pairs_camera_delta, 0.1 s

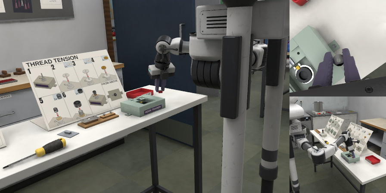R 71 -38 1297, -4 80 59, 95 -15 28, 18. Camera 1259, -7 -96 -28

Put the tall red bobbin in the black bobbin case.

position x=-44 y=+12 z=-26 rotation rx=-3.0 ry=-5.0 rz=-1.9 grip=-10
